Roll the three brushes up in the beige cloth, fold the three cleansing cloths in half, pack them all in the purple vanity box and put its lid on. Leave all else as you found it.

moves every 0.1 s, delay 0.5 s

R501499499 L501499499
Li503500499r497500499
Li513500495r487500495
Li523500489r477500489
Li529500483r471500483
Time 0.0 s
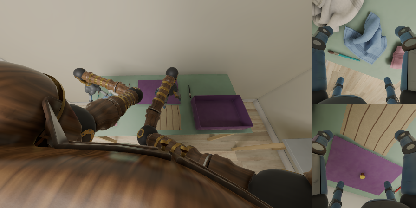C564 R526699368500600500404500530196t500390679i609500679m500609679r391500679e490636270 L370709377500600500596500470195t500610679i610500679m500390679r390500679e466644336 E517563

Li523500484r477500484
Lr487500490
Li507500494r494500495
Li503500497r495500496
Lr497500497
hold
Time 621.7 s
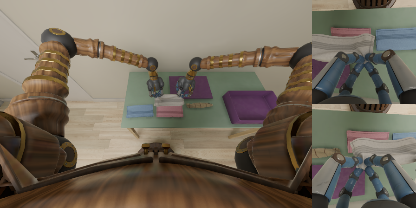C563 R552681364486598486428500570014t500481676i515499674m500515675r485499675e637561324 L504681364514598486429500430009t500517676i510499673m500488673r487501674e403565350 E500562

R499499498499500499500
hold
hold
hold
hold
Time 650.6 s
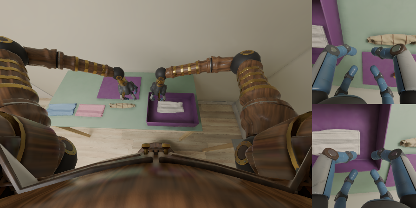C563 R501695370492600503432492573060t500460679i540500679m500540679r461500679e603585345 L443695372509599504428509432060t500540679i540500679m500460679r460500679e367560329 E500562

R464507498501500500500t500499500r499500500e461509504 L456508499m500499500
R465508498t500499500r499500500e461508503 L458508499501500501500t500502500m500499500r499500500e485510479
R466509498t500499500e462510501 L460509499t500501500m500499500
R468510498501500500500t500499500i501500500m500501500r498500500e465511499 L462510498t500501500i501500500r499500500
R472509499e467509498 L466509499m500499500e487521479
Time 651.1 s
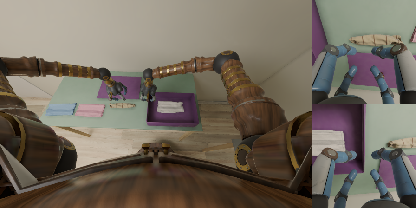C563 R481697370492600504432492573063t500459679i541500679m500541679r459500679e585589350 L420697372509600504427509432062t500541679i541500679m500459679r459500679e354562315 E500562

R476511498t500499500i501500500m500501500e471509497 L470510498t500501500i501500500m500499500r499500500e487526478
R480510499t500499500 L476510498501499501500m500499500e494518487
R484510499502500500500 L482510499
R488511499 L488511499501500501500
R491513499 L490513498
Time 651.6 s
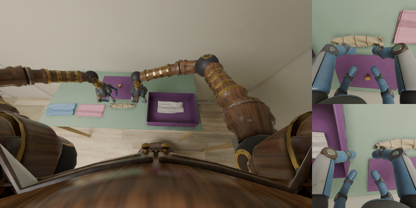C563 R462703370493600504432492573066t500458679i543500679m500543679r457500679e565594351 L397703372508600504427509432066t500543679i543500679m500458679r457500679e346566304 E500562

R492515500 L491515498501500501500
R492517499501500500500 L493517498e502523497
R493518498 L494518499501500501500e501529491
R494518499 L494518499e502526493
R496516499501500500500 L495516498e504517500
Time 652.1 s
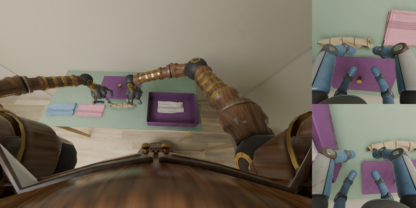C563 R453709370494600505432492573067t500457679i543500679m500543679r456500679e553598350 L386710372508600505427509432067t500543679i543500679m500457679r457500679e342574296 E500562

R497514498 L497513499501500501500
R498510499501500500500 L498510499
R500506499 L499506498501500501500
R500502498501500500500
hold
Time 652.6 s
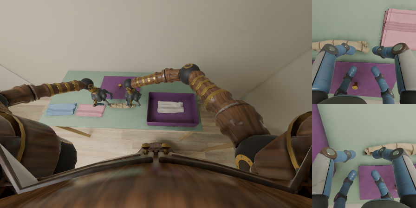C563 R448720370494600506432492573067t500457679i543500679m500543679r456500679e546604347 L382720372507600506427509432067t500543679i543500679m500457679r457500679e342585292 E500562

R501499499 L501499499
hold
hold
hold
R502499499 L502498499
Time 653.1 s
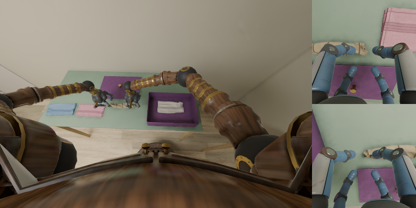C563 R447724370495600507432491573067t500457679i543500679m500543679r456500679e543607345 L380724372506600507427509432067t500543679i543500679m500457679r457500679e343588292 E500562

L503498500
hold
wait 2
R502500499t500499500i501500500m500501500r499500500 L501500498t500502500i502500500m500498500r498500500
R502502499499500499500t500498500i502500500m500502500r498500500 L501502499499500501500t500503500i503500500m500497500r497500500
R502505499 L501505499t500504500i504500500m500496500r496500500
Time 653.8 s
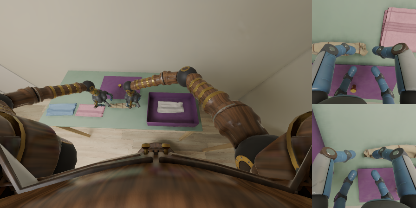C563 R447724370495600507432491573067t500457679i543500679m500543679r456500679e543607345 L381724372506600507427509432067t500543679i543500679m500457679r457500679e343588292 E500562

R501507499499500499500i502500500m500502500 L501507499499500501500t500502500
R502509500t500499500r499500500 L501509499499500502500t500503500i503500500m500497500r497500500
R502509500499500499500t500498500i502500500m500502500r498500500e490504496 L501509499i503500500m500497500r497500500e506515502
R502510500e489504496 L501510499499500501500t500503500i503500500m500497500r497500500
R501510500500500499500 L500510499i503500500r497500500
R501510498499500499500t500499500i501500500m500501500 L501510499500500501500t500503500i503500500m500497500r497500500
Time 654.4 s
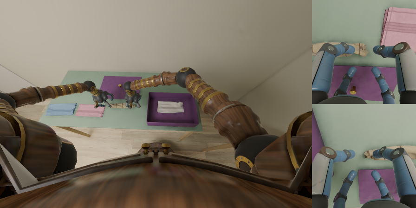C563 R448726370496600506432493573071t500455679i545500679m500545679r455500679e542608344 L381726372505600506427508432074t500547679i546500679m500453679r454500679e343589293 E500562

R502509499 L500509499500500502500
R502509500 L501508499t500502500
R502508500500500500500 L502507499499500501500r499500500
R501508498 L501508499
R501508498 L501508499
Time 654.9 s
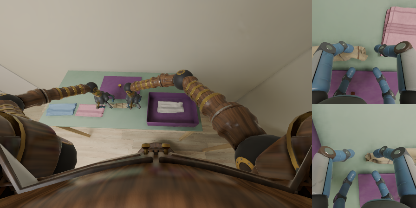C563 R448732371498600504431496573075t500453679i547500679m500547679r453500679e538610342 L381732372504600504427505432081t500550679i551500679m500450679r449500679e346595294 E500562

R501508499500500500500 L501508499500500500500
R501507500 L501507499e505515499
R501506499 L501506499e505517496
R501505499499500500500 L501505499e505516496
R501503499 L501503499500500500500e505511500
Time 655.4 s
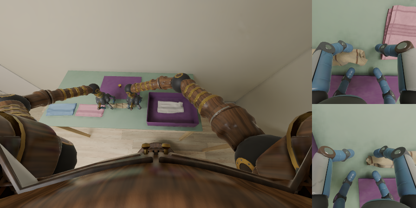C563 R448737371499600503431497573076t500452679i547500679m500547679r453500679e536614340 L380737372502600503427503432085t500553679i552500679m500448679r447500679e348598296 E500562

R501502498 L501502499e504507502
R501500499
hold
hold
Rt500501499i498500499m500498499r502500499 Lt500498501i498500500m500502500r502500500
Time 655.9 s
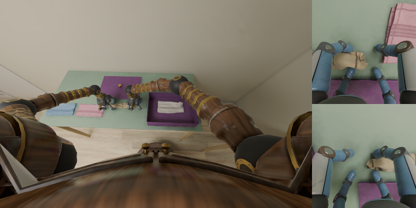C563 R448741371499600502431498573076t500452679i547500679m500547679r453500679e534617338 L381742372502600502427503432085t500553679i552500679m500448679r447500679e350605294 E500562

Rt500502500 Lt500498500i495500499m500504499r504500499
Rt500502500r501500500 Lt500493498i488500497m500511497r511500497
Rm500499500 Lt500498500i499500500m500501500r501500500
R501499499t500503500i498500500m500498500r502500500 Lt500498501i500500501m500500501r500500501
R500499499t500503499i496500499m500497499r504500499 L502499499t500500501i499500500m500500501r500500501
Rt500508497i489500497m500490497r511500496 L502499499t500495499i492500498m500508498r508500498
Rt500501500i499500500m500499500r502500500 Lt500499500i501500500m499500500r501500500
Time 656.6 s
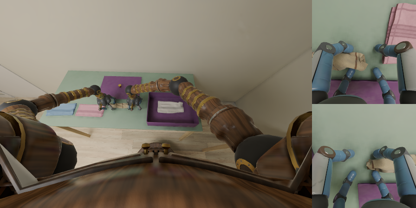C563 R448742371499600502431498573073t500454679i546500679m500546679r454500679e533617337 L380742372502600502427503432081t500551679i549500679m500450679r450500679e350605294 E500562

Rt500504499i495500499m500494499r506500499 Lt500498500i501500501m500500501r501500501
R501499499t500498502i502500502m500502502r497500502 L502498499t500499500i499500500m500501500r501500500
R500499499t500501500i498500500m500498500r502500500 L502499499t500495499i491500498m500509498r508500498
Rt500507497i489500496m500489496r511500496 L502499499t500488496i481500494m500518494r518500494
R499499499t500503501i497500501m500497501r503500501 L503499499t500487496i482500494m500518494r518500494
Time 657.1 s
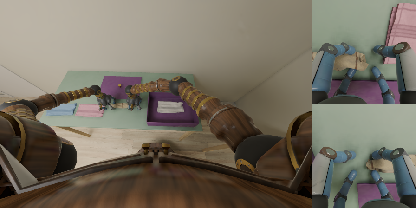C563 R448742371499600502431498573061t500460677i539500677m500540677r461500677e533617337 L381742372502600502427503432070t500546678i543500678m500456678r456500678e350606294 E500562

R499499499t500502500i497500500m500497500r502500500 Lt500500502i504500503m500497503r497500503
Rt500505499i493500498m500493498r507500498 L503499499t500503502i505500503m500496503r496500503
R500499499t500502501i500500501m500499501r500500501 L503499499t500497499i496500499m500504499r504500499
R499499499t500501500i498500500m500498500r502500500 L504499499t500498501i500500502m500500502r500500502
R499499499t500506498i491500497m500491497r509500497
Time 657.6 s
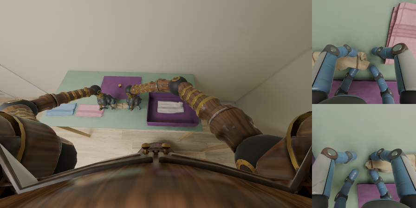C563 R448742371499600502431498573051t500464677i534500676m500534676r466500676e532617337 L381742372502600502427503432051t500537676i533500675m500467675r467500675e350606294 E500562

R499499499t500502501i499500502m500499502r501500502 L503499499t500500502i503500503m500498503r498500503
R499499498i500500502m500500502r500500502 L503499499t500501500m500500501r500500501
R499499498t500500502i502500503m500502503r499500503 L503499499t500496499i492500497m500508497r508500497
R499499499i501500500m500501500r499500500 L503499499t500489495i483500492m500517492r517500492
R499499499t500505498i493500497m500493497r507500497 L503499499t500488495i482500491m500518491r518500491
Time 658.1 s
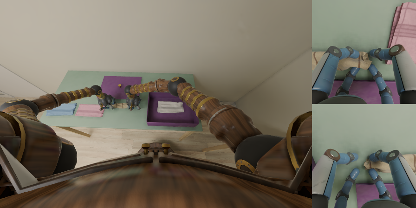C563 R447742371499600502432498573046t500466678i532500677m500532677r468500677e531618337 L383742372502600502427503432046t500534677i531500677m500468677r468500677e350606294 E500562

R499499499t500511495i484500492m500484492r516500492 L503499499t500486494i481500490m500519490r519500490
Rt500511495i482500492m500483492r517500492 Lt500505504i508500506m500493506r492500506
R500499499t500512493i481500490m500481490r518500490 L502499498t500507506i511500509m500489509r489500509
R499499499t500496504i508500506m500508506r492500506 L503499498t500506506i510500508m500490508r490500508
R499499499i512501508m501509508r489500509 L503499499t500499502i501500503m500499503r499500503
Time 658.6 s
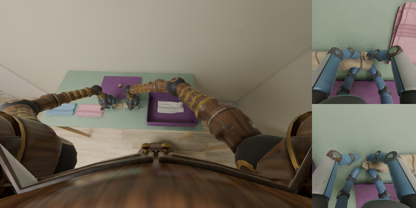C563 R445742371499600502431498573040t500470679i529500678m500529678r471500678e530618336 L384742372502600502427503432031t500528675i523500674m500477674r478500674e351606295 E500562

R499500499t500496506i514501507m502514507r490500508 L503500499t500496501i496500501m500503501r504500501
R499500499r499500503 L504501499t500495500i495500500m500504500r505500500
R499500499t500504501r503500501 L504502499t500495500i494500500m500505500r506500500
R499501499t500505500r504500500 Lt500495500m500504500
R498501499t500505500r505500500 L503502499t500495500i495500500m501505500r505500500
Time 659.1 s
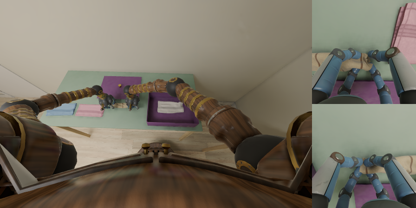C563 R444742371499600502431498573018t500479675i517499674m499517674r485500673e529618336 L384742372502600502427503432032t500527679i525500679m500476678r475500679e351606295 E500562

Rt500505500r505500500 L503502499t500495500
R499502498t500501499i497500499m500497499r503500498 L503503499t500498500i498499499m501502499r503500499
R500502498t500508495i486500493m500485493r513500492 Lt500491496i487499493m500513493r514500493
Rt500515491i475501487m500475487r523501485 Lt500485491i477499486m500523486r524500485
Rt500517490i475501486m500474485r524500484 Lt500482489i472500482m500527482r528499482
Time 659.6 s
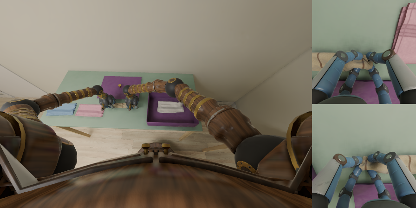C563 R443742372499600502432498573027t500481679i527500678m500528679r481500679e527618335 L385742372502600502427503432019t500520679i518500679m499482679r482500679e351607296 E500562

R501499499t500513492m500483490r519499487 L502502498500500500500r526499482
R501499499
hold
hold
L502502499
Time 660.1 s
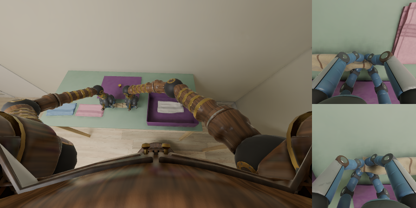C563 R443743371499600502432498573005t500490675i516500673m500515673r492501674e526618334 L386743372502600502427503432008t500514677i513501677m500487677r488501677e351607296 E500562

R501500499
Li474499483
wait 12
R501498499 L501501498
R501496499 L501499498499500500500
R501494499 L501496499
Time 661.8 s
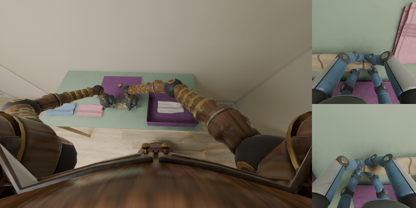C563 R443743371499600502431498573005t500490675i516500674m500514673r492501674e526619334 L386743372502600502427503432007t500514677i513501677m500487677r488501677e351607296 E500562

R501492499499500501500 L501493499
R501491499e497495503 L501491499499500500500
R501489499499500500500 L502490499
R501488499499500500500 L502489499499500500500
R502487498498500500500 L501487498499500500500
R502485498 L501484499499500500500e498491504
R502482498499500501500 L502482499498500499500e498489505
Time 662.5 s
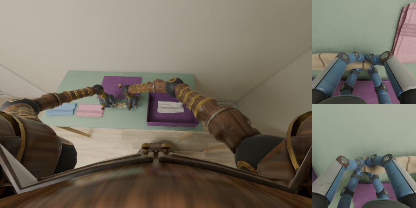C563 R443741371498600501432498573005t500490675i516500674m500514673r492501674e528618335 L386741372502600501427502432007t500514677i513501677m500487677r488501677e351606296 E500562

R503481498498500501500 L503481498
R504480497 L503480498498500500500
R504479497498500500500 L503479498
R503479497 L503479498498500500500
R503481497498500500500e503490505 L503480498
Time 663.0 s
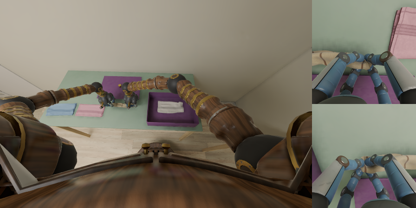C563 R443734371498600499431500573005t500490675i516500674m500514673r492501674e530614338 L387734372502600499427501432007t500514677i512501677m500487677r488501677e349602296 E500562

R502482496e501489505 L503482498498500499500
R503484498498500500500 L502484498
R503487498 L502487498
R503490498499500501500 L502490498499500500500
R501493498499500501500 L502493498
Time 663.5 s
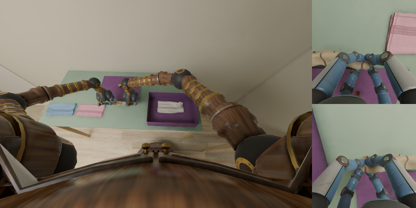C563 R444723370497600496431501573005t500490675i516500674m500514673r492501674e536609342 L387724371502600496427499432007t500514677i512501677m500487677r488501677e347595296 E500562

R501496499 L501496499499500500500
R501498499
hold
hold
hold
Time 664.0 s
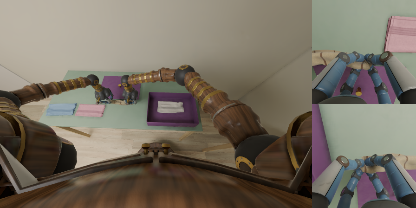C563 R445717369496600494431502573005t500490675i516500674m500514673r492501674e539605345 L388717370503600494427498432007t500514677i512501677m500487677r488501677e345591296 E500562

hold
hold
hold
hold
hold
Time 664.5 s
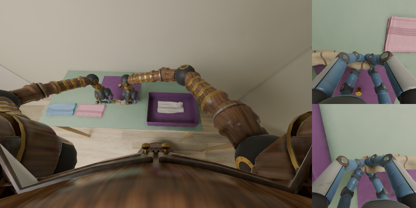C563 R445716369497600493431503573005t500490675i516500674m500514673r492501674e540605345 L388716370503600493427498432007t500514677i512501677m500487677r488501677e345591296 E500562

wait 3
R503497498 L503497498e502498504
R504495498 L505495498
R507492498 L507491498
R510489497 L510488497
R513485496 L512486497
R515484495499500500500 L515484496499500500500
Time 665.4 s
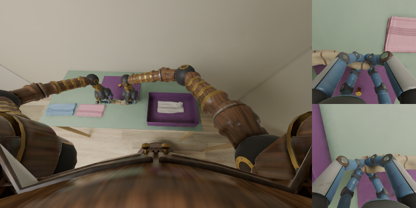C563 R445716369497600493431503573005t500490675i516500674m500514673r492501674e540605345 L388716370503600493427498432007t500514677i512501677m500487677r488501677e345591296 E500562

R517483495 L517482496
R518482495e517490506 L518482496
R520482495e518489506 L520482495e502491508
R521483495e519491504 L521483495e503491509
R522484495e519492503 L522484495
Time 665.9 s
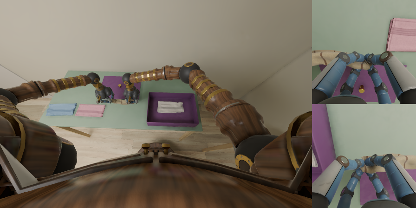C563 R449711368496600493431502573005t500490675i516500674m500514673r492501674e545603347 L393712369503600493427497432007t500514677i512501677m500487677r488501677e345588297 E500562

R523486494e519492503 L522486495499500500500
R522489494498500500500 L522488495
R522491495 L523490495
R524493495 L524493494
R526495494 L526495494499500499500
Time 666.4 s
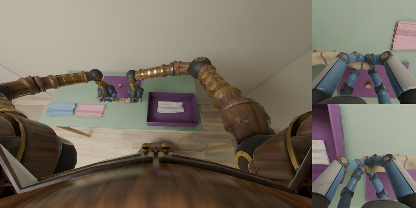C563 R459702366496600493431502573005t500490675i516500674m500514673r492501674e557597350 L403702367503600492427497432007t500514678i512501677m500487677r488501677e345582299 E500562

R529496494e523496498 L528496494e510503515
R531496494e525495498 L532496494
R534496494e528496496 L534496494
R536496494e529496495 L536496494
R538496494e533495493 L538496494
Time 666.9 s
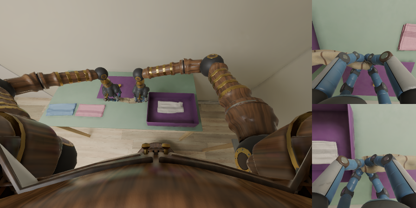C563 R471697363496600492431503573005t500490675i516500674m500514673r492501674e571594351 L415697365503600492427496432007t500514677i512501677m499487677r488501677e347581303 E500562

R539497493e532496492 L540496493
R540497493499500499500e533496490 L540496493499501500500
R540498493e532496489 L539497493
R539498494499500500500e532494488 L539498493
R538497494e531494487 L539498493
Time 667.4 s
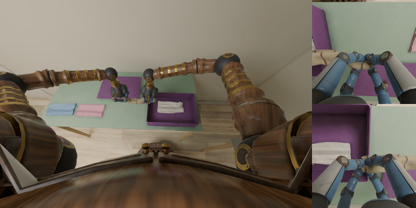C563 R489695360496600492431503573005t500490675i516500674m500514673r492501674e587591349 L432696362504600491427496432007t500514677i512501677m499487677r488501677e352582311 E500562

R538498494e531494486 L537497494
R536499493e528495486 L535498493
R533498494499500499500e524495487 L533498493
R531498494e523494487 L531499494
R529500494e521496487 L529500495
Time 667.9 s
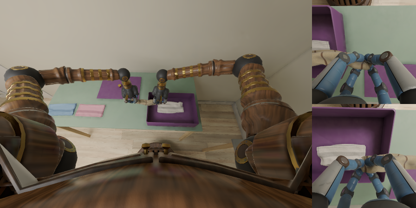C563 R510694357496600491431504573005t500490675i516500674m500514673r492501674e606588342 L453695359503599490427496432007t500514677i512501677m499487677r488501677e363586322 E500562

R527501494499500500500e518496488 L528500494
R527502494 L527501494499500500500
R527503494 L527503494
R527504494 L527504494
R527504494 L526505494
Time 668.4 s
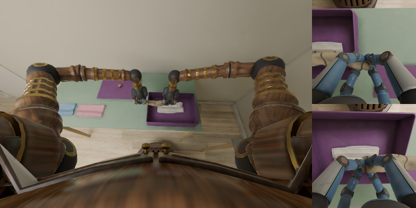C563 R528694354496599490431505573005t500490675i516500674m500514673r492501674e622584334 L471694356503599490427495432007t500514677i512501677m499487677r488501677e374589331 E500562

R525506495e514497488 L525506494e523508509
R523506495499500500500 L524506494e523507509
R522507495 L522507495e521508507
R521508495 L520507495e520509506
R518508495 L518507495500500499500e517509504
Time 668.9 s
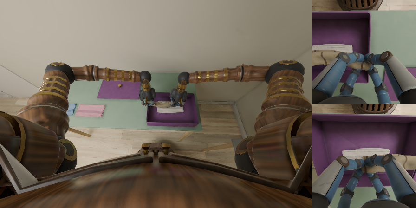C563 R542696351496599489431505572005t500490675i516500674m500514673r492501674e633582326 L486696353503599489427494432007t500514677i512501677m499487677r488501677e386594337 E500562

R516508495 L516508495e516509503
R513508496 L513509496
R510508496 L509509496500500500500
R507509496 L507509496
R505510496499500499500 L506510496
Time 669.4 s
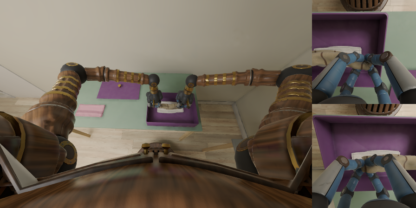C563 R555700349496599488431506572005t500490675i516500674m500514673r492501674e641581318 L499700351503599488427494432007t500514677i512501677m499487677r488501677e397598342 E500562

R505512496 L505512496
R505513497 L504514496499500499500
R504514497500500500500 L504515496
R503515496 L503515497
R503515496 L503515497500500500500e509507500
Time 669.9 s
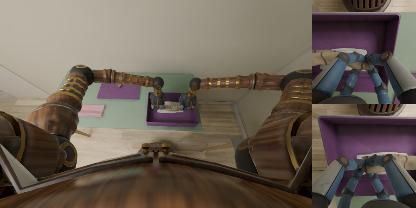C563 R561705347496599488431506572005t500490675i516500674m500514673r492501674e644583314 L505705349503599488427494432007t500514677i512501677m499487677r488501677e404602343 E500562

R503515497500500500500e497508501 L502515496e509506500
R501515497 L501515497
R500514497 L500514497
R500513498499500500500 L499513497499500500500
R500512498 L499513498
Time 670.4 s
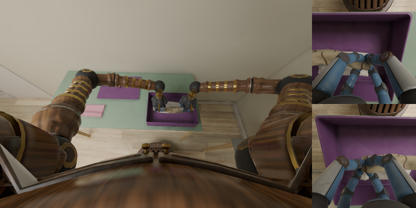C563 R564714346496599487431507572005t500490675i516500674m500514673r492501674e644588312 L508714348504599487427493432007t500514677i512501677m499487677r488501677e408608342 E500562

R499512498 L499513498
R499513498499500500500 L499513498499500500500
R499512498 L499512498
R499511498499500500500 L499511498
R498510497 L499510498499500499500e505504499
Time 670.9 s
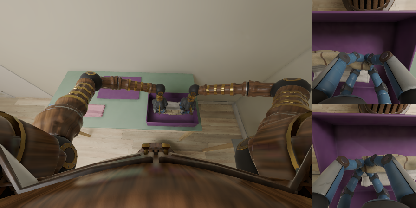C563 R565722345496599486431508572005t500490675i516500674m500514673r492501674e643593312 L508722347503599485427492433007t500514677i512501677m499487677r488501677e411612341 E500562

R499508497499500500500 L499509497
R499507497498500500500 L499507497498500500500
R499506496498500500500 L499506495497500500500
R499506495497500500500e493503506 L499505495497500500500
R499505494497500500500e493503506 L499505495497500500500
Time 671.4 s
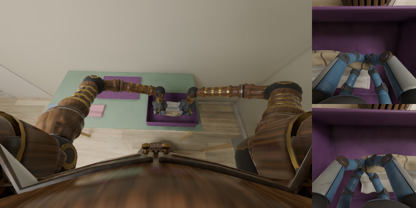C563 R565729344496599483431509572005t500490675i515500674m500514673r492501674e640598312 L508729346503599484426491433007t500514677i512501677m499487677r488501677e413616339 E500562

R499504494497500499500e494505504 L499505494497500500500
R499504493496500500500 L499505494497500500500
R499504494496500500500 L499504493496500500500
R499504494496500500500 L499504493496500500500
R499504494497499500500 L498505494496500500500
